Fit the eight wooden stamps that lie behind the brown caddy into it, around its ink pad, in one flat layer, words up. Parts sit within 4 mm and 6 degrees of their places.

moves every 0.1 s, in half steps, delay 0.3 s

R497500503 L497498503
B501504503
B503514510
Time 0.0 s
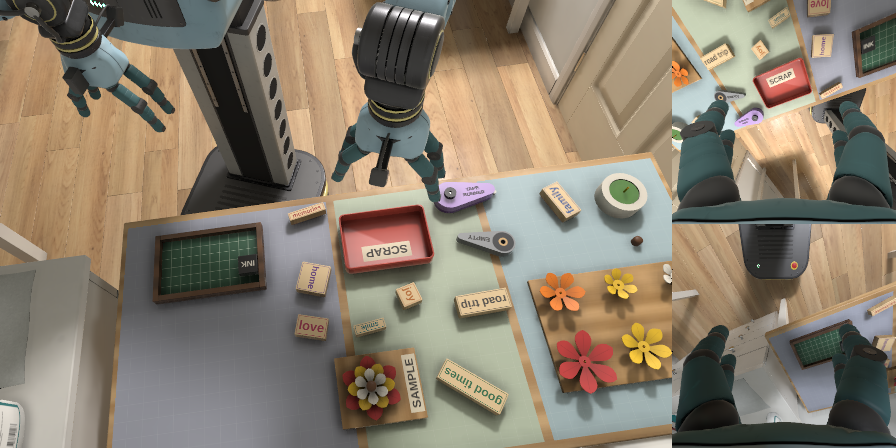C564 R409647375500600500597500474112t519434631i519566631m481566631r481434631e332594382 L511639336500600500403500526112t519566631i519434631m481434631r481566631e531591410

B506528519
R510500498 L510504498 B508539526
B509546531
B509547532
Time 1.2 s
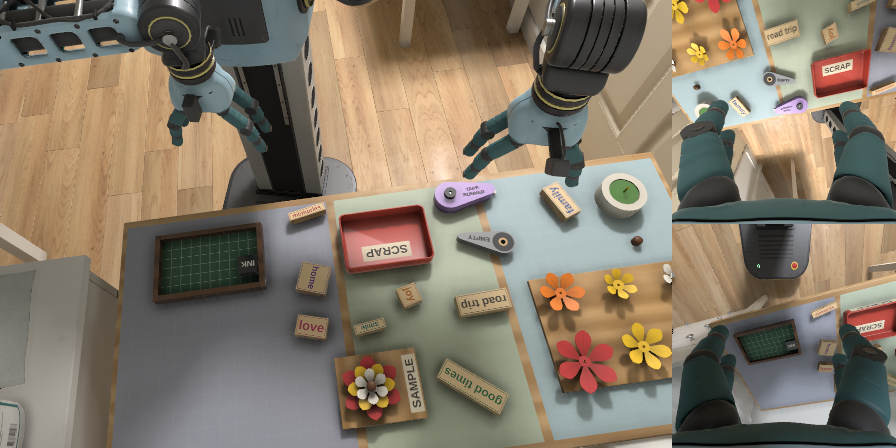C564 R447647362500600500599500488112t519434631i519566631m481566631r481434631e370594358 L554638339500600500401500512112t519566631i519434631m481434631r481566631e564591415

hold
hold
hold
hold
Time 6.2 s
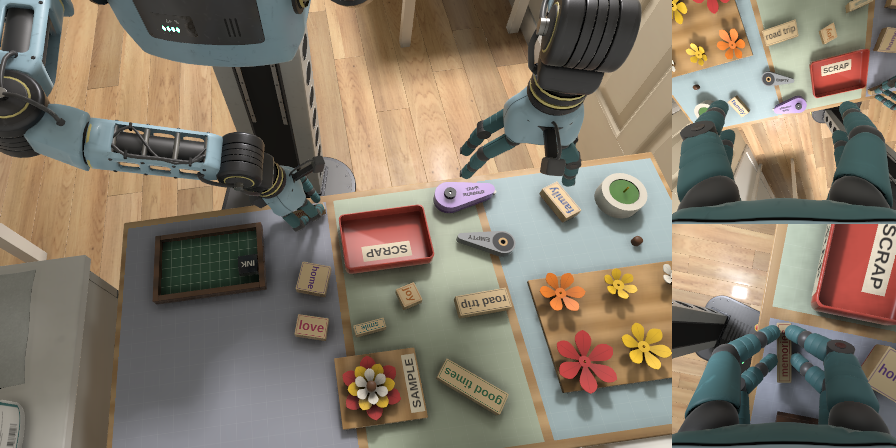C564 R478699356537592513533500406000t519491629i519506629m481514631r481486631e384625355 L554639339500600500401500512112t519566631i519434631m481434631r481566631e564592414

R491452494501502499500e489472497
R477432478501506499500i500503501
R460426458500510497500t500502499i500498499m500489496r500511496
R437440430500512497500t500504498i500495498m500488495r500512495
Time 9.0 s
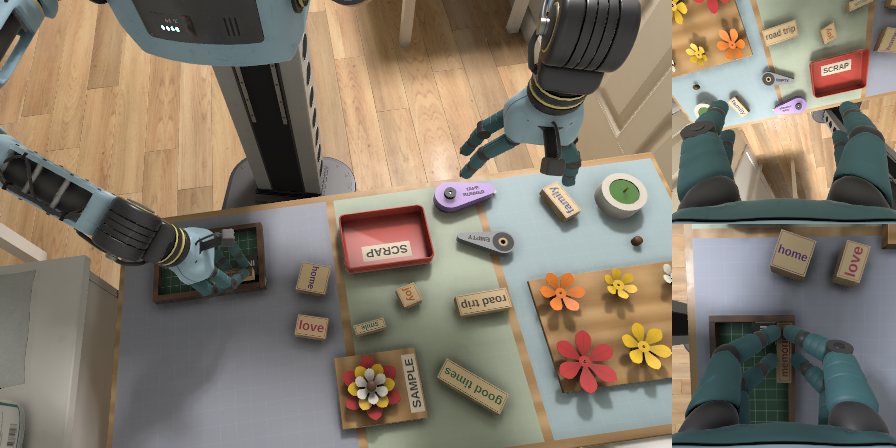C564 R447690321542591506513501401002t519489630i519507629m481514632r481486632e361622358 L554638339500600500401500512112t519566631i519434631m481434631r481566631e564591414

R499512507483500497500t500501500i500499500m500489496r500511496
R497508511483500497500t500498501i500504502m500494498r500506498
R497504514489500497500
R497502509500500500500t500499500i500501500m500492497r500509497
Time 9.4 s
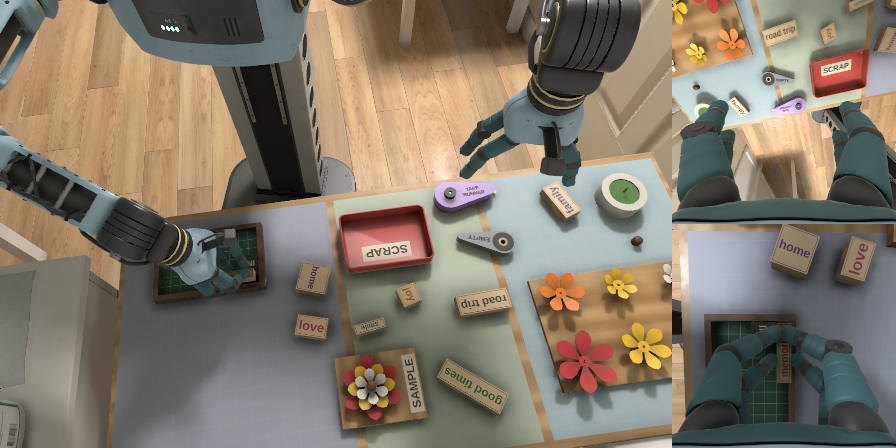C564 R447693321542591502514496401000t519491629i519505628m481514631r481486631e360623358 L554639339500600500401500512112t519566631i519434631m481434631r481566631e564591414

R499506501513500501500t500503499i500496498m500488495r500512495
R500508497517500503500
R503510497513500501500
R506510500
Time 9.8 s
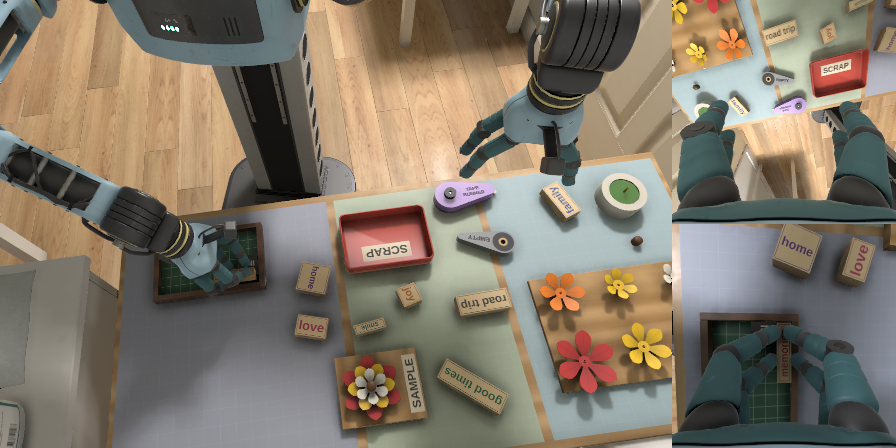C564 R447694322542591500514494401000t519490630i519507629m481514631r481486631e359623358 L554638339500600500401500512112t519566631i519434631m481434631r481566631e564591414

Rt500497501i500503501m500494498r500506498
hold
R499500501t500498500i500501500m500493497r500508497
Rt500503498i500496498m500488495r500512495
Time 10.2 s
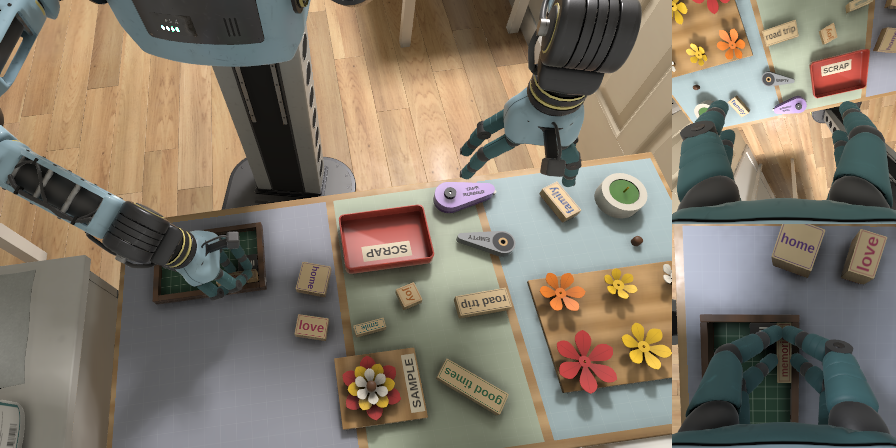C564 R448695322542591506514500401000t519491629i519505628m481514631r481486631e362625358 L554639339500600500401500512112t519566631i519434631m481434631r481566631e564591414

hold
Rt500503499
hold
Rt500498502i500503502m500493498r500507498
Rt500497501i500504502m500494498r500506498
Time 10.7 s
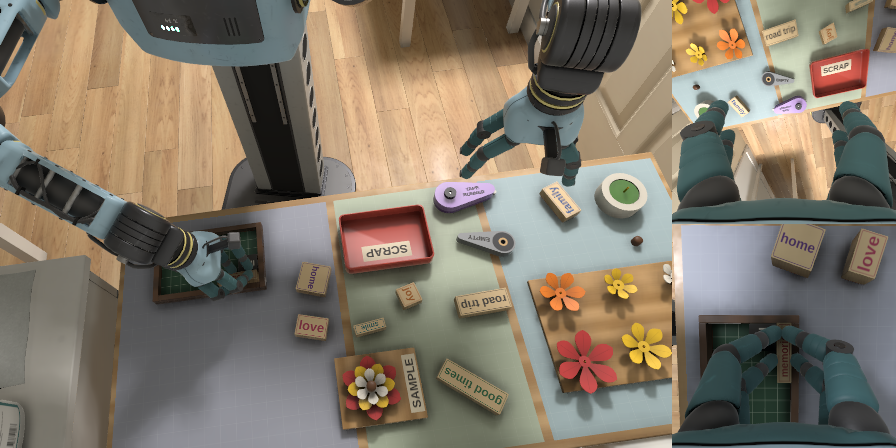C564 R448696322542591505514500401000t519491629i519505628m481514631r481486631e362625358 L554638339500600500401500512112t519566631i519434631m481434631r481566631e564591414

Rt500495501i500506502m500497499r500503499
Rt500492501i500510502m500502499r500498499
Rt500491501i500513502m500506500r500494500
Rt500493501m500506500r500494500
Rm500505500r500495500
hold
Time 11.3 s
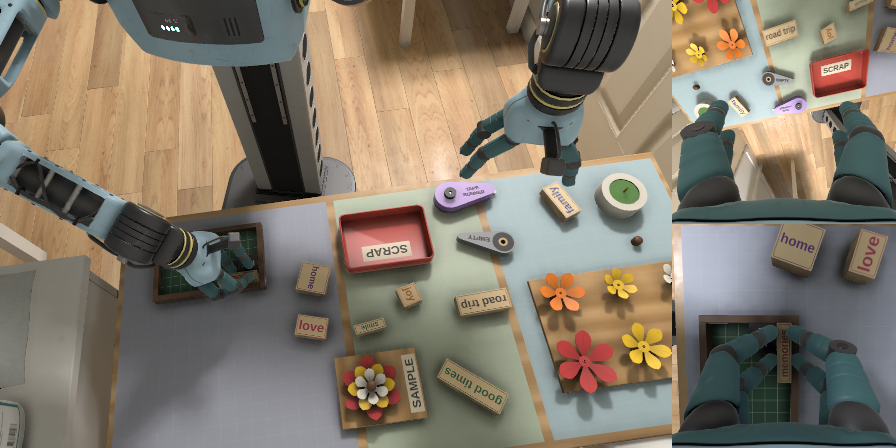C564 R448696322542591505514500401015t519483631i519514630m481517631r481484631e362625358 L554638339500600500401500512112t519566631i519434631m481434631r481566631e564591414

Rt500499500m500501500
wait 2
R497478503e499484499 L499518504497496500500t500488500i500512500m500512500r500488500
R496456504e497474497 L499542504494492500500
R486448511500496500500e484472502 L499568504489488500500t500489500i500511500m500511500r500489500
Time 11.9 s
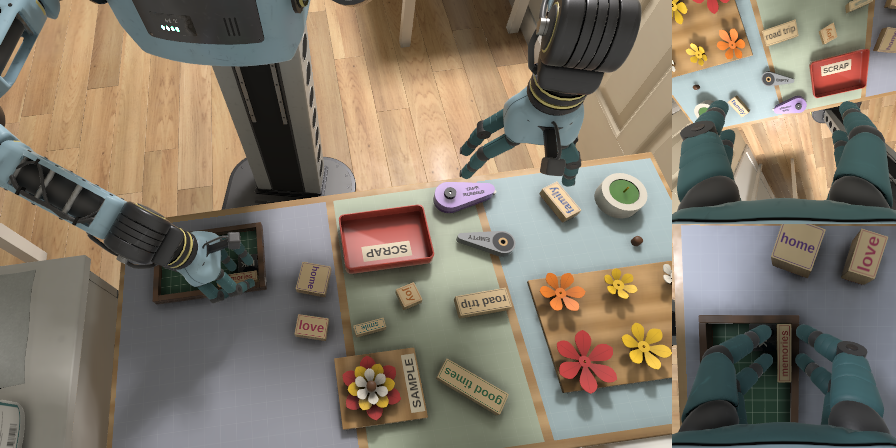C564 R448696322542591505514500401026t519479631i519521631m481521631r481479631e362625358 L554638339500600500401500512112t519566631i519434631m481434631r481566631e564591414

R472456523500492500500e470474507 L499588504484484502500t500489499i500510499m500510499r500490499
R450468537500484500500e448486519 L499606501483480500500t500489500i500511500m500511500r500489500
R428478553500478500500e434492528 L496620501483478500500t500489500i500511500m500511500r500489500
R407486566500468500500e418496541 L491628497482480499500t500495500i500512500m500512500r500488500
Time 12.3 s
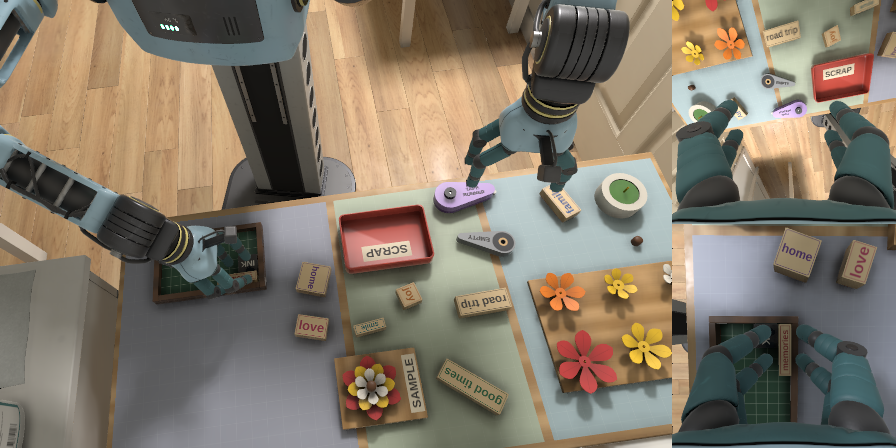C564 R447689323541591506515499401026t519479631i519521631m481521631r481479631e359620358 L554647339500600496400500507092t519554631i519445631m481445631r481555631e563591418

R395492576503462500500e411492551 L484630493482480499500t500495500i500505500m500505500r500495500
R389494582503458500500 L470622479480480497500t500496500i500504500m500504500r500496500
R388494583503456500500 L454606464482480496500t500495500i500506500m500506500r500494500
R385494583501454501500 L431572441482480496500t500484498i500524496m500524496r500476496
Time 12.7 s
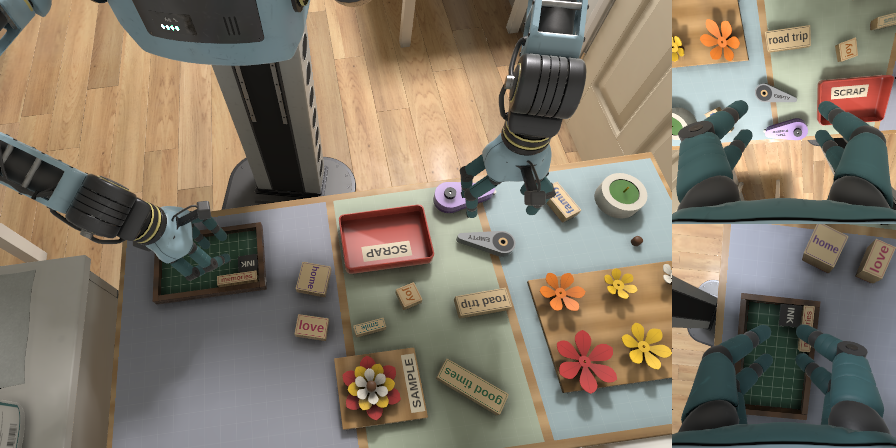C564 R434685332540591511529499404026t519479631i519521631m481521631r481479631e345619365 L554669338501599486400500494069t519543631i519458631m481458631r481542631e563592418

R385496583501454501500 L413538426482480496500t500494499i500509499m500509499r500491499
R385496583501456501500e430490583 L401512415482478496500t500502500i500497500m500497500r500503500
R386496582501456501500 L399502412482478496500
R396496575501458501500 L410506420482480496500
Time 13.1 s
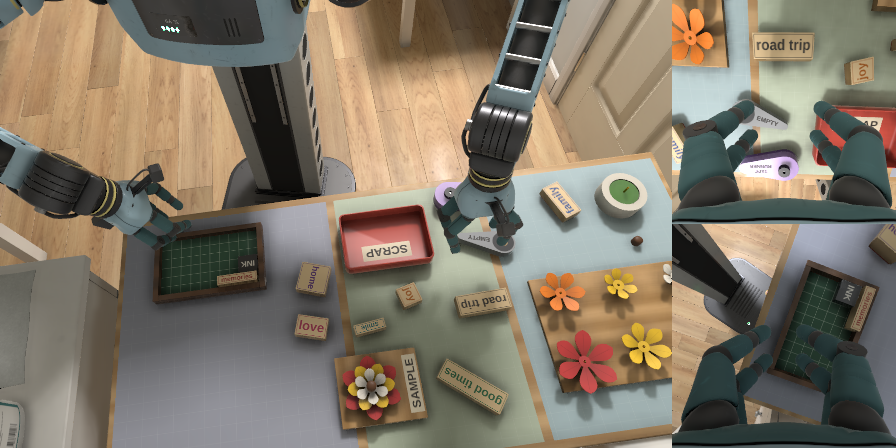C564 R414684347536591521553499415026t519479631i519521631m481521631r481479631e330618378 L545686330505597477402500482047t519533631i519470630m481470630r481530630e567601407

R410496566504462501500 L423512433483482495500e484594425
R430498552504470501500 L446522453487486496500
R448500539503478503500 L464528471490490496500
R468500524501486501500 L483524486
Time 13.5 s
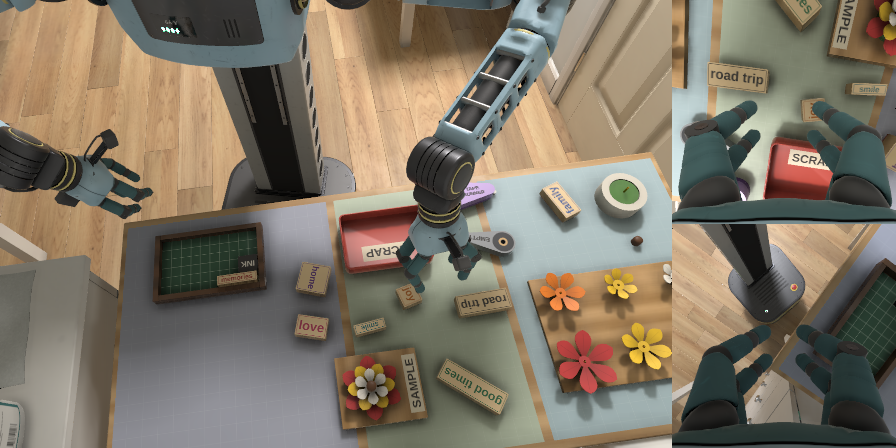C564 R395684361530591529573498431026t519479631i519521631m481521631r481479631e320617393 L529688315510594468405500470059t519538631i519463631m481463631r481537631e566620392

hold
hold
hold
hold
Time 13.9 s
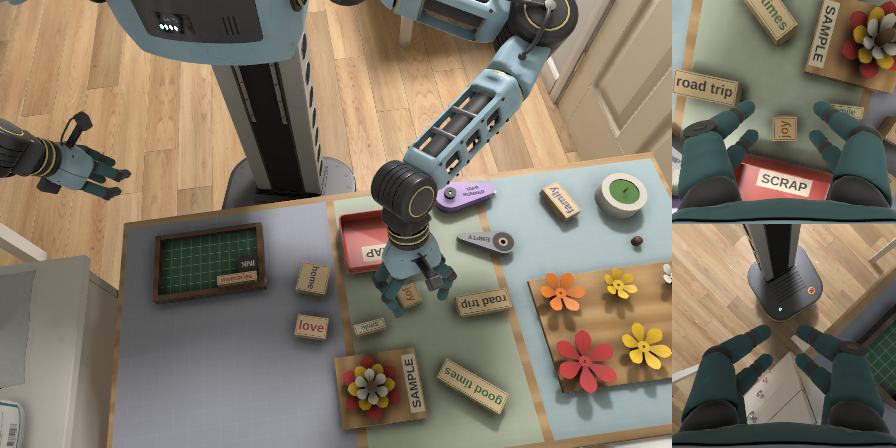C564 R387683367526591534581499441026t519479631i519521631m481521631r481479631e318616399 L523692310514592464407501464060t519538631i519462631m481462631r481538631e564627387

hold
hold
L500498503
hold
L500498503
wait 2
L501514501499498501500t500488500i500512500m500512500r500488500
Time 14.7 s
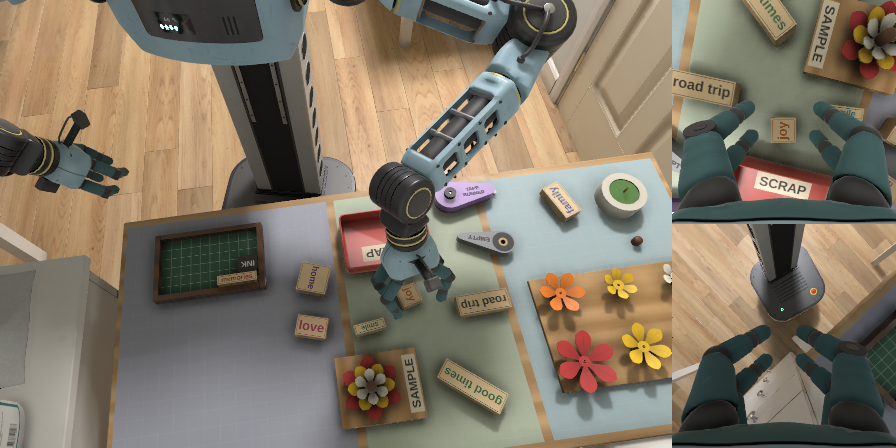C564 R386683367525591534581500441026t519479631i519521631m481521631r481479631e318616399 L523692310514592464407501464060t519538631i519462631m481462631r481538631e564627387

L501530501
L501534501t500488500i500512500m500512500r500488500
L501528501t500488500i500512500m500512500r500488500
L500518503t500488500i500512500m500512500r500488500
L500510503t500489500i500512500m500512500r500488500
Lt500500499i500502498m500504498r500496498
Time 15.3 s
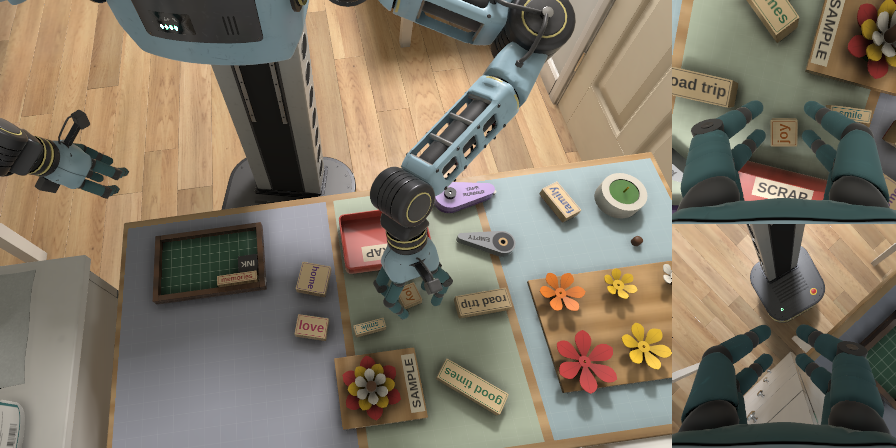C564 R386683367525591534581500441026t519479631i519521631m481521631r481479631e318616399 L523697310514592464407500463037t519526631i519473631m481473631r481527631e563628387

Lt500501498i500504497m500509496r500491496
Lt500501498i500503497m500510495r500489495
hold
Lm500510497r500490497
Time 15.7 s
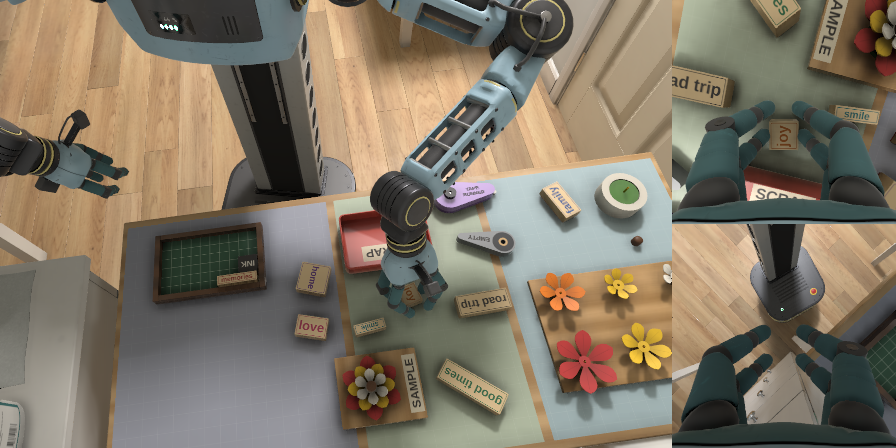C564 R386683367525591534581500441026t519479631i519521631m481521631r481479631e318616399 L523698310514592463407500463018t519517631i519483631m481476632r481524632e563629387

hold
hold
L497476500
L490452502
L470432505500504500500
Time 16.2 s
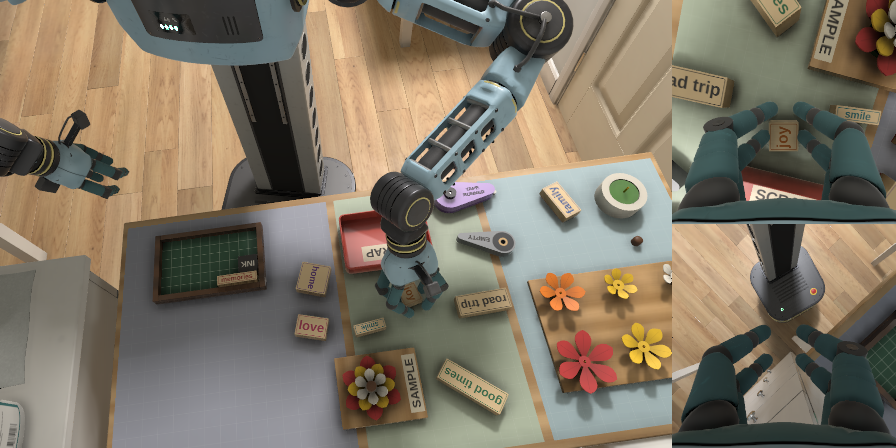C564 R386683367525591534581500441026t519479631i519521631m481521631r481479631e318616399 L523699310514592464407500463015t519517629i519486628m481477631r481523631e563629387

L445426511500506500500
L411440517500508500500
L381460521500510500500
L362480524500512500500
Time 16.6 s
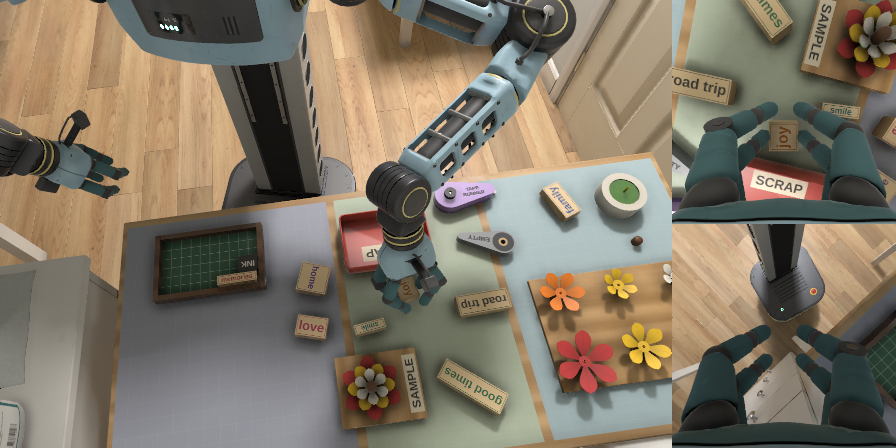C564 R386683367525591534581500441026t519479631i519521631m481521631r481479631e318616399 L519689311513592463406500465015t519517629i519486628m481477631r481523631e563627386

L355490526500512500500
L353496527500512500500e418568418
L355498529500512500500
L355498529500512500500e400546419
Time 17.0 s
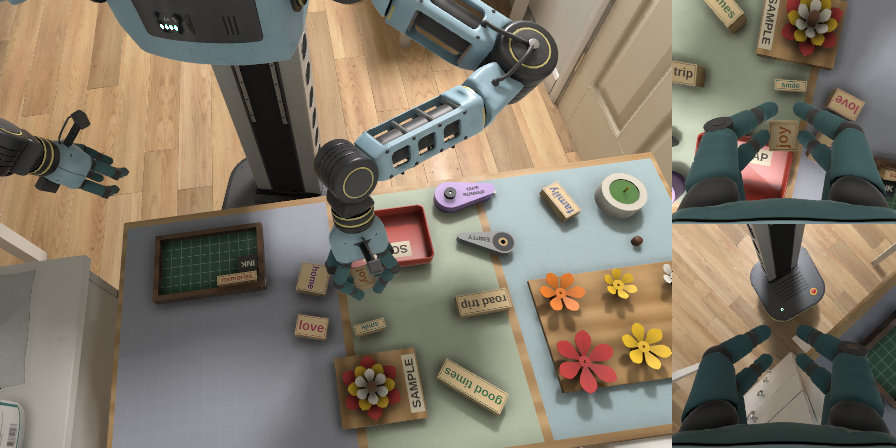C564 R386683367525591534581500441026t519479631i519521631m481521631r481479631e318616399 L497684314511592463404500471015t519517629i519486628m481477631r481523631e555638376

L355498529500512500500e397516416
L353500527500512500500e396484412
L359502527499512501500e394462416
L373508524500510503500e400472436
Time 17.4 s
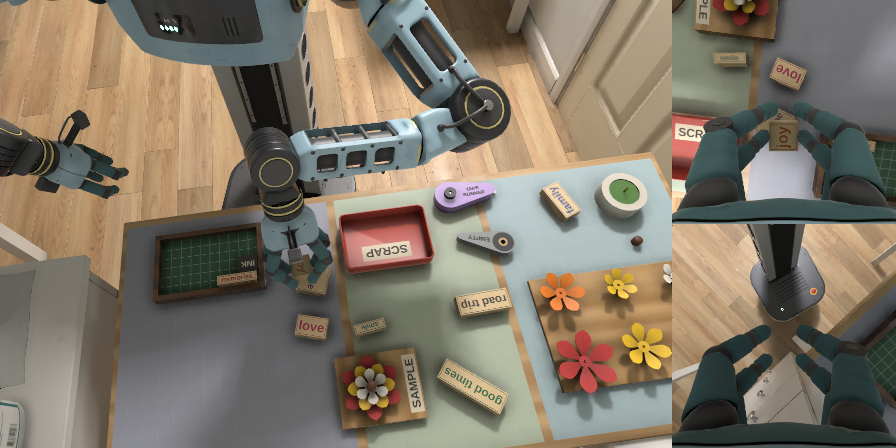C564 R386683367525591534581500441026t519479631i519521631m481521631r481479631e318617399 L470684319509592462402500478015t519517629i519486628m481477631r481523631e538646361

L394516522501510501500e412482456
L425526516501508501500e437488472
L455532512e463494486
L480524506500504503500
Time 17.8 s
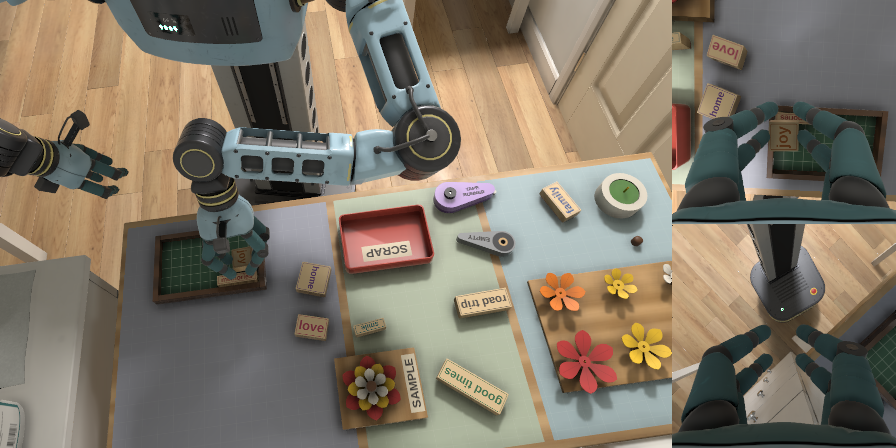C564 R386683367525591534581500441026t519479631i519521631m481521631r481479631e318616399 L447685323507592461401501484015t519517629i519486628m481477631r481523631e519642349

L494512503
hold
L501500501
hold
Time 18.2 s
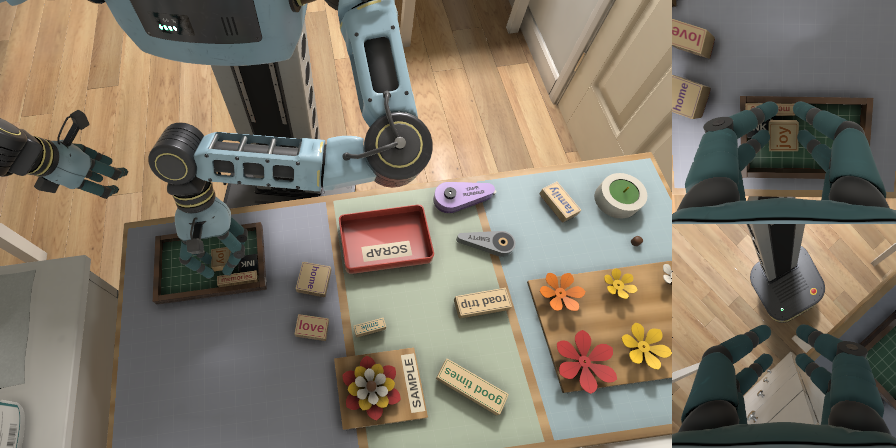C564 R386683367525591534581500441026t519479631i519521631m481521631r481479631e318616399 L441690325505592461401500487015t519517629i519486628m481477631r481523631e514641347

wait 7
L501500501
L501504501
L501508501
L501512501
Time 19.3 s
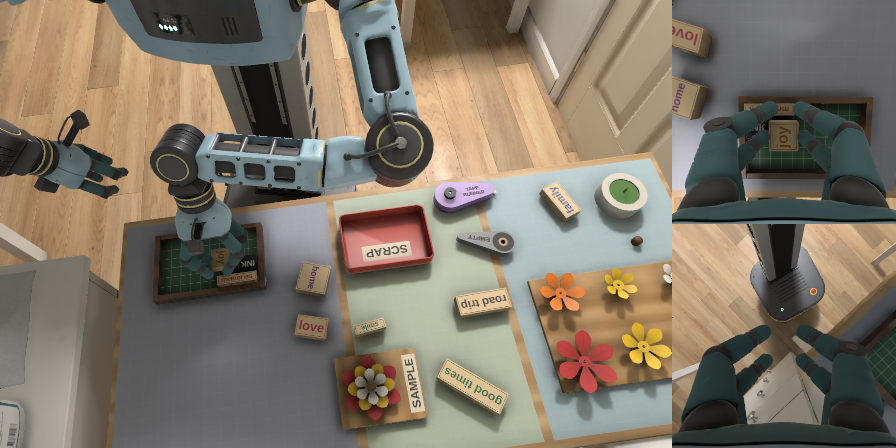C564 R386683367525591534581500441026t519479631i519521631m481521631r481479631e318616399 L441690325505592461401500487015t519517629i519486628m481477631r481523631e514641347

L503512500
L503508497500502500500
L504504496
L503506497
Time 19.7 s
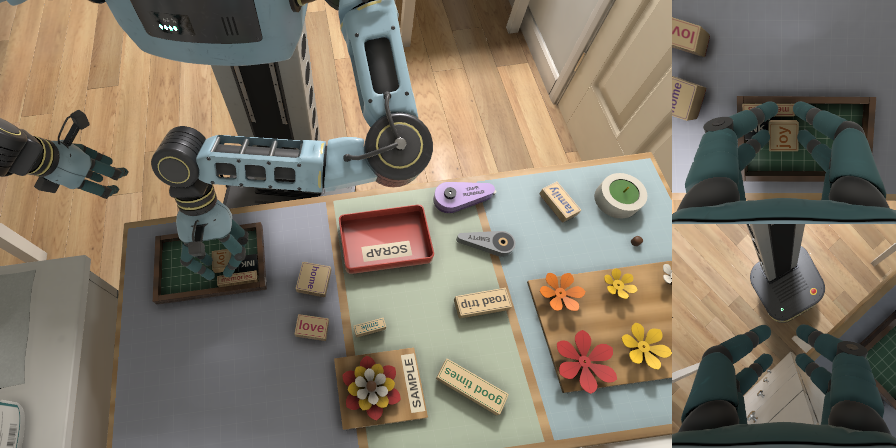C564 R386683367525591534581500441026t519479631i519521631m481521631r481479631e318616399 L441692324505592461401500487015t519517629i519486628m481477631r481523631e514642347

L501510499
L501512501
L503512503
L506512503
